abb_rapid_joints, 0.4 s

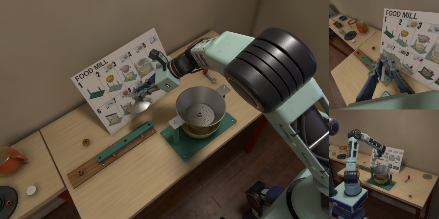R joints -31 39 -45 107 98 59 60, 649 131 229, 52 57 -64, 75 -67 1, 15. Torso joints 374. Base. Camera 164 343 850, 48 -31 -82, -64 -76 -8
MoveAbsJ [-31.0,38.9,-45.0,106.8,98.1,58.6,60.3], vmax, fine, tool0;
g_MoveTo 14.8;
Set_torso [374.2];
Set_base [0.0,0.0,0.0];

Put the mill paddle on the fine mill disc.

MoveAbsJ [-29.7,27.4,-50.7,119.9,91.6,59.9,55.2], vmax, fine, tool0;
g_MoveTo 0.0;
Set_base [0.1,-0.1,0.0];
